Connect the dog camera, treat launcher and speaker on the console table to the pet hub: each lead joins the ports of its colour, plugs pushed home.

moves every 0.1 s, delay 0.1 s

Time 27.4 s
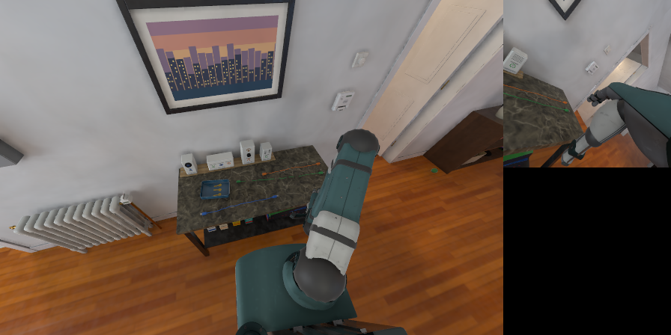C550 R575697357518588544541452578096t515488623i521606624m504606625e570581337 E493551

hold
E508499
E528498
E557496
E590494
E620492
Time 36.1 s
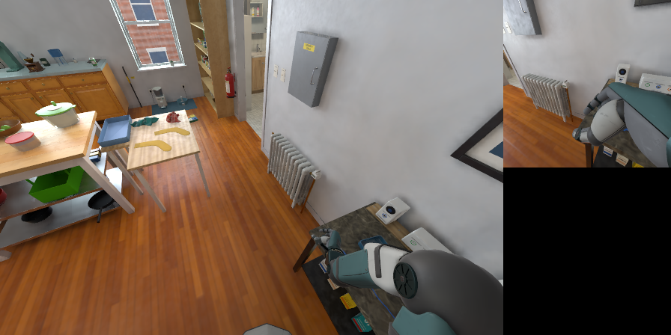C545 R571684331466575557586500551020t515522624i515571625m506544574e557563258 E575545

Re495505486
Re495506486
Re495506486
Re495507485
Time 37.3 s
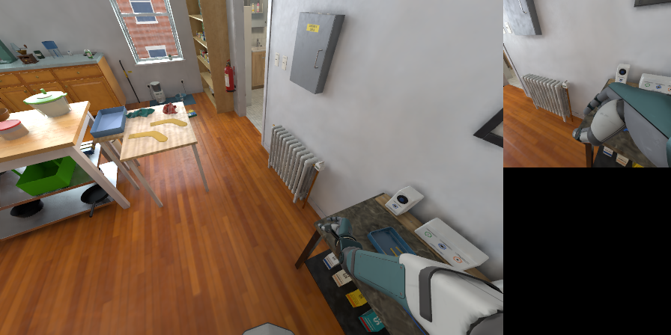C545 R571659332466575557586500551020t515522624i515571625m506544574e552547241 E575545

Re495512484
Re495513484
R500500500e495513484
Re495513485
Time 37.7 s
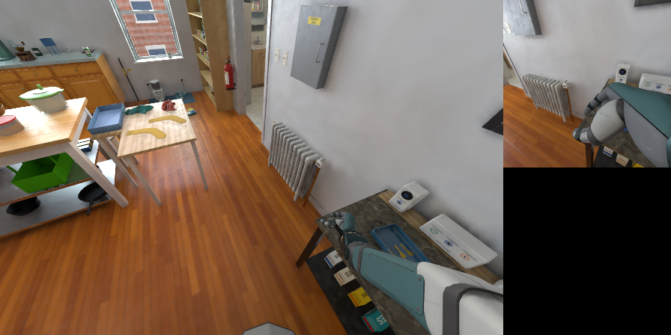C545 R571650331466575557586500551020t515522624i515571625m506544574e550543234 E575545

Re496512487
Re496510490
Re497509491
Re498508493
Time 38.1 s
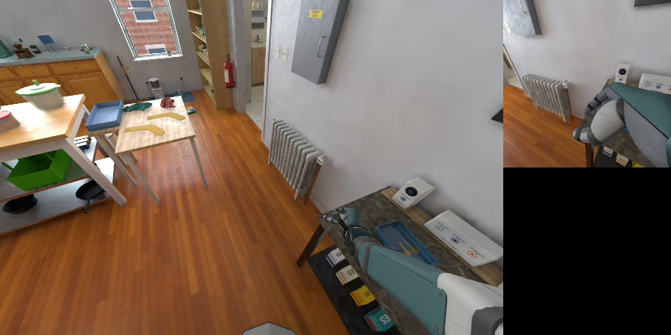C545 R571642331466575557586500551020t515522624i515571625m506544574e548540228 E575545

R500501500e498507494
Re498506495
hold
Re499504497
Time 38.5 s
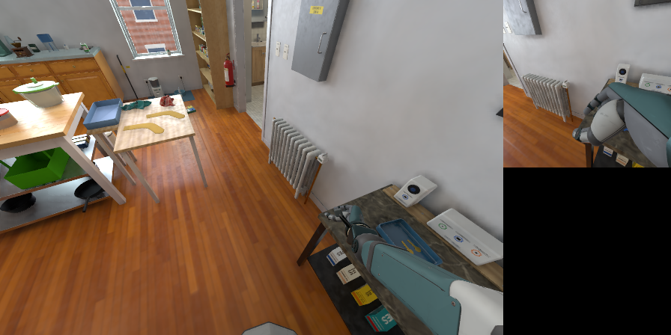C545 R571638332466575557586500551020t515522624i515571625m506544574e547538226 E575545

hold
hold
hold
hold
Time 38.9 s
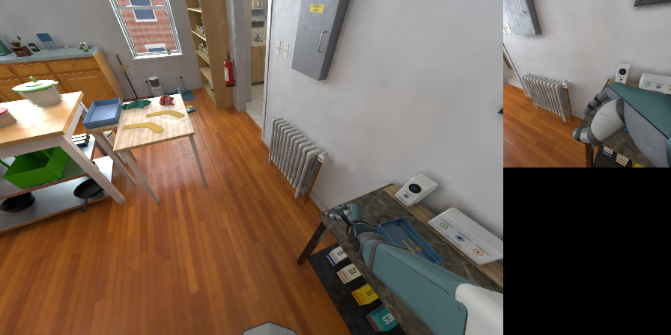C545 R571637332466575557586500551020t515522624i515571625m506544574e547538225 E575545

hold
B501500494
B502500483
B504500470
B507500457
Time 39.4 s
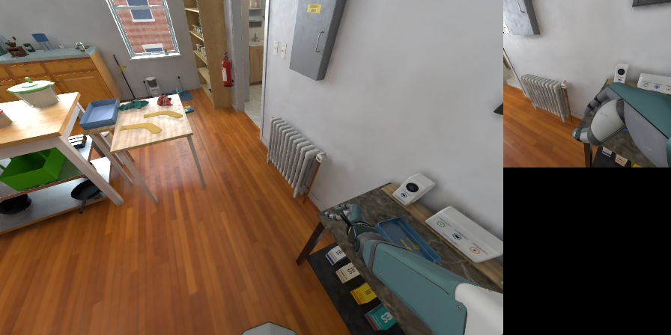C545 R572637331466575557586500551020t515522624i515571625m506544574e548538225 E575545

R501500500 B509500446
R502500500 B509499436
R501500499 B510499429
B511499424
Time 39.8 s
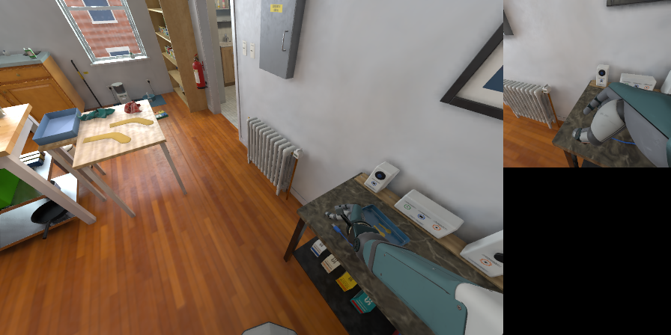C545 R572637331466575557586500551020t515522624i515571625m506544574e548538224 E575545

B512499422
R501500500 B512499420
B512499422
B511499426
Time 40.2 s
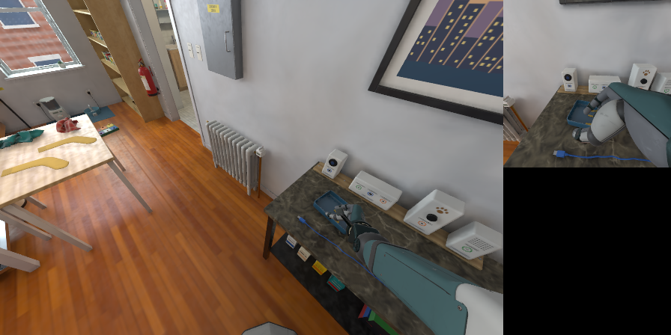C545 R572637331466575557586500551020t515522624i515571625m506544574e547538225 E575545

B510499434
B509499442
B507500452
R500500500 B505500463
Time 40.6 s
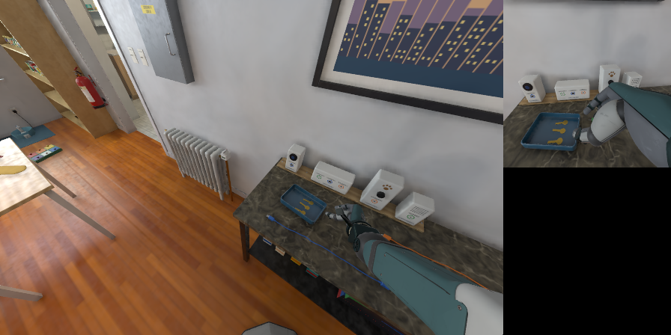C545 R572637331466575557586500551020t515522624i515571625m506544574e547538225 E575545

R499500500 B504500476
B503500488
R499500500 B507500493
B517500489
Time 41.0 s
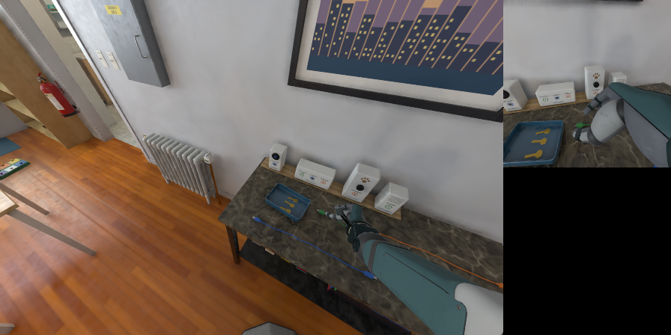C545 R571637332466575557586500551020t515522624i515571625m506544574e547538225 E575545

B531499481
R504501500 B544499472
B555498466
B561498462
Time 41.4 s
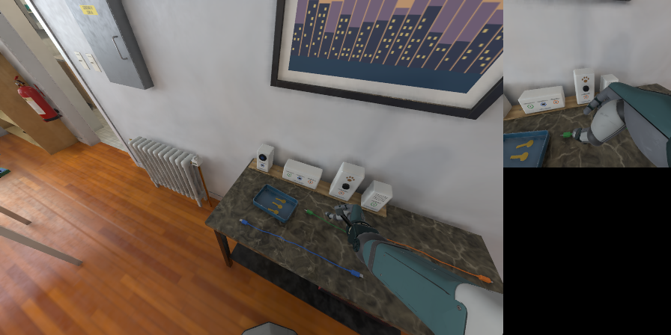C545 R572637331466575557586500551020t515522624i515571625m506544574e551538225 E575545

B564498459
B564498459
B560498461
B553498466
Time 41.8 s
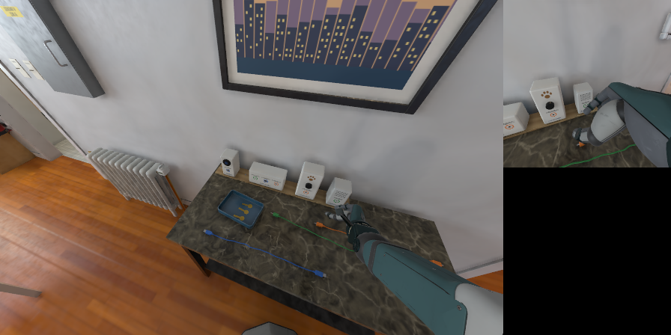C545 R572637331466575557586500551020t515522624i515571625m506544574e547538225 E575545

B543499472
B530499481
B516500490
R498499499
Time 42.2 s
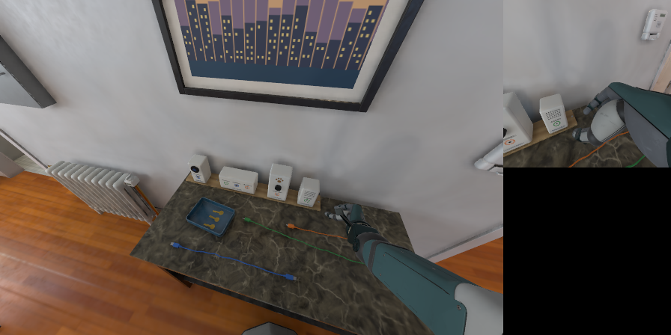C545 R571637331466575557586500551020t515522624i515571625m506544574e546538225 E575545

hold
hold
R501500500
hold
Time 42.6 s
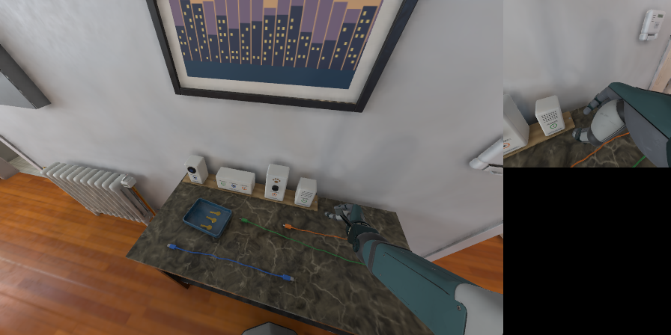C545 R571637331466575557586500551020t515522624i515571625m506544574e547538225 E575545

hold
R489507502500497500500
R476515505499494499500
R464523507499492499500
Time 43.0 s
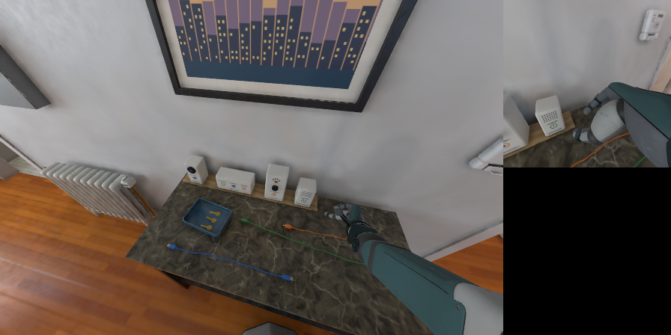C545 R570638332465575556585500552020t515522624i515571625m506544574e546538226 E575545

R457527508499490499500
R453528509499489499500
R452528509498489499500
R452529509498489499500
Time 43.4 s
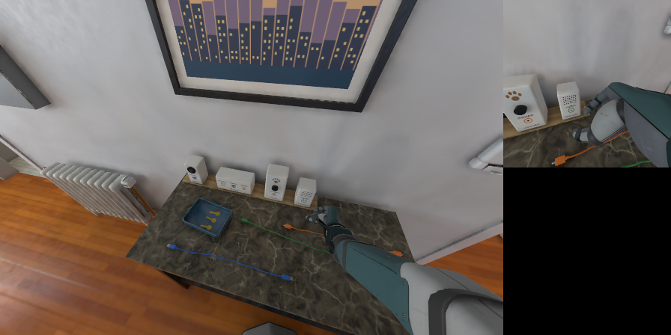C545 R551650335459577549576500565020t515522624i515571625m506544574e543543237 E575545

R452529509499489499500
R451529509499489499500
R451528509499489499500
R451528509499489499500
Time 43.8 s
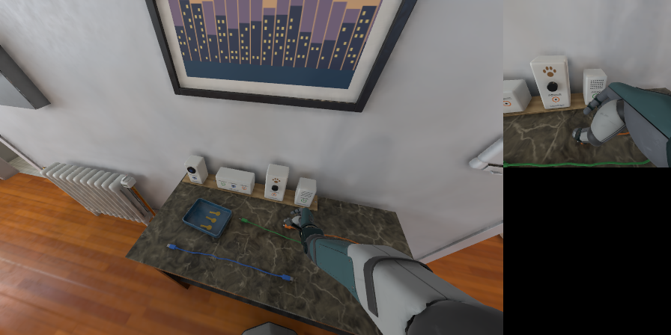C545 R534661338454579541566500575020t515522624i515571625m506544574e539548245 E575545

R452528509499490499500
R452529509499490499500
R453528509500490499500
R459524507500491499500
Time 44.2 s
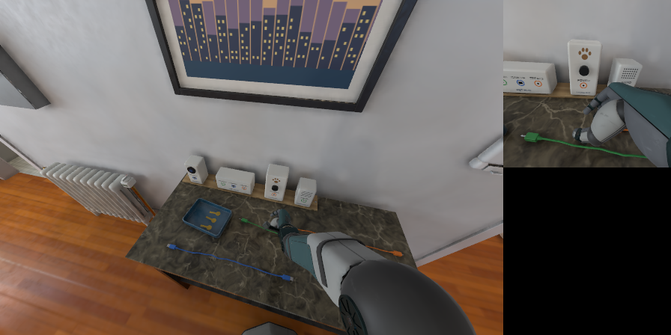C545 R514673341450580532554500584020t515522624i515571625m506544574e532556255 E575545

R468518505500493499500
R482510503
hold
R499500499
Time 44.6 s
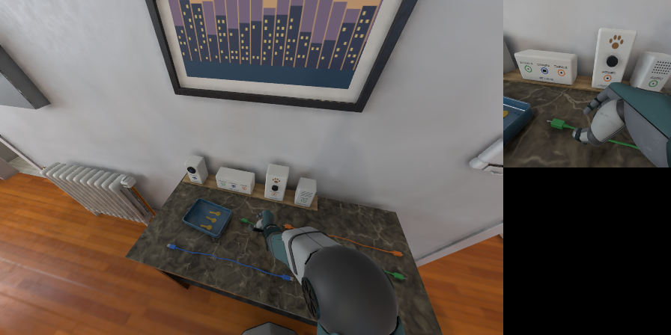C545 R501681344448581527546500589020t515522624i515571625m506544574e526563261 E575545

hold
hold
R500500500
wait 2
R492503504499498499500
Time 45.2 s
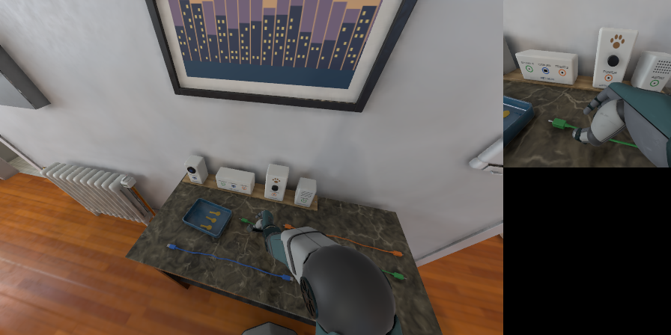C545 R501681344448581527546500589020t515522624i515571625m506544574e525563261 E575545

R483506508499496499500
R477508511499495498500
R477508511499495498500
R483511508499496499500
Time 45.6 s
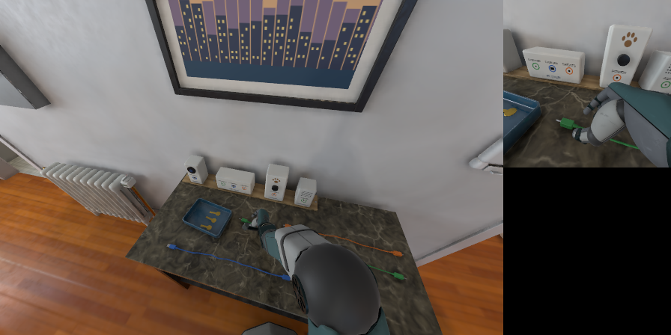C545 R495683346448582524542500591020t515522624i515571625m506544574e523566263 E575545

R490513504
R496513502500499500500
R499510501
R500506500
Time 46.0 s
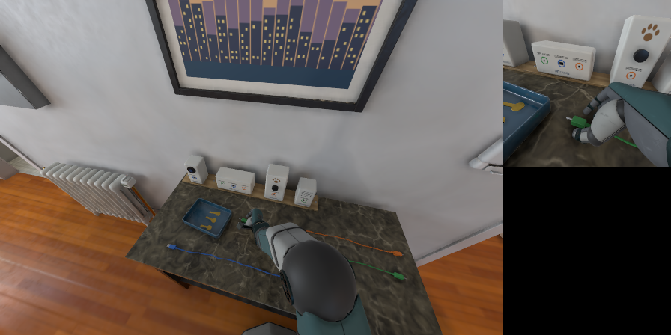C545 R490688349448583521538501592020t515522624i515571625m506544574e520571266 E575545

hold
Rt499500500
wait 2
R501503499500501501500t498500500
R501501499
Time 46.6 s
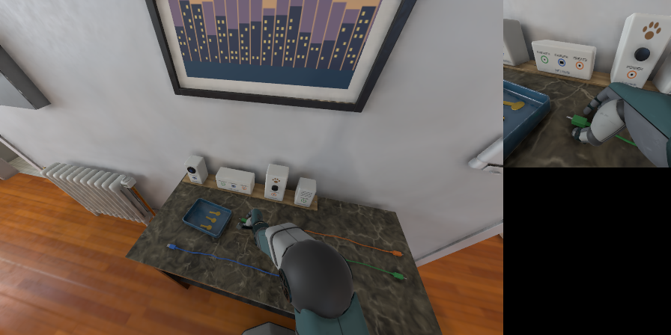C545 R490689349448583521538500592020t516522624i515572625m506544574e520572266 E575545

R500501499500501501500i499499500
hold
hold
Rt499504500i500495500
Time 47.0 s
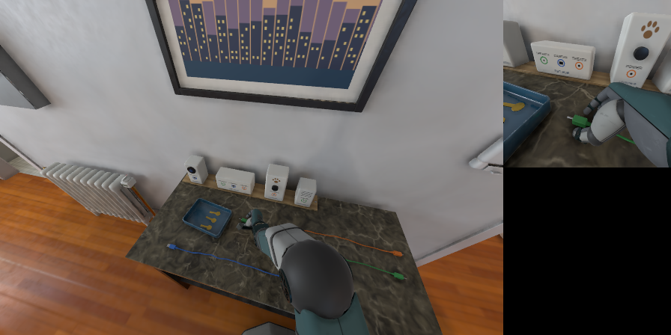C545 R490689349447582522539500592019t515523624i515571625m506544574e520572266 E575545

Rt500504500
Rt500504500i500495500
Rt500504500i500495500
Rt500504500i500495500
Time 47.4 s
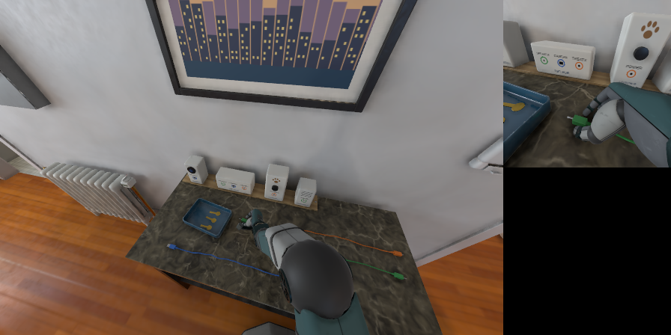C545 R490689349447582522539500592014t516526624i515568626m506544574e520572266 E575545

Ri500494500
Rt499504500i500494500
Rt499504500i500494500
Ri501493500
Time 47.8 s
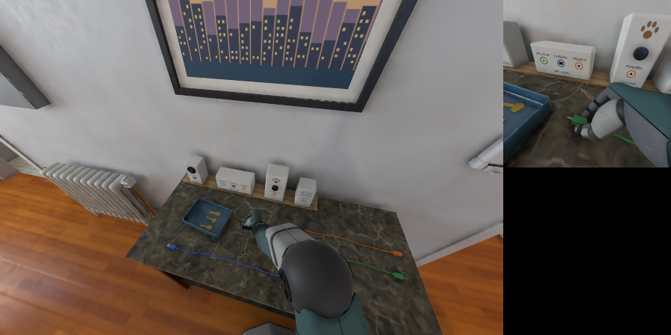C545 R490689349447582522539500592006t515531624i515561626m506544574e520572266 E575545

Rt500504500i501493500
Rt500503499i501495498
Rt501510497i502489496m500500498
Rt501517494i503483492m500500497
